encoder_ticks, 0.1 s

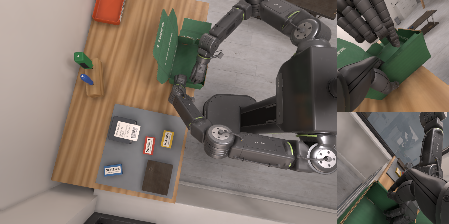R joints 30 56 -50 117 83 -48 -45, 422 -117 913, 17 19 -97, 12 97 21, 0, tips 12 34 104, 14 43 105, 5 36 57, -8 34 51, -18 34 47. L joints 84 -2 -130 61 -19 32 96, 486 -119 842, -1 -7 -100, 19 98 -7, 5, tips 12 -29 104, 18 -46 105, 4 -47 104, -10 -47 102, -23 -47 92. Torso joints 770. Base. Camera 564 171 1865, -1 -13 -99, -100 -6 2
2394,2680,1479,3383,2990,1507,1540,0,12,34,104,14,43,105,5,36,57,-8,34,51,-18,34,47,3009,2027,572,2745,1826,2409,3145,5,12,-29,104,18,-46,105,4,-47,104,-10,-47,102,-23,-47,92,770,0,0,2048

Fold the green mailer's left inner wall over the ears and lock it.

2383,2673,1473,3366,2987,1518,1523,0,13,39,103,15,38,103,5,36,57,-8,34,51,-18,34,47,2990,2025,583,2726,1807,2416,3148,0,12,-44,98,17,-38,102,4,-45,103,-10,-48,101,-23,-46,92,770,0,0,2048
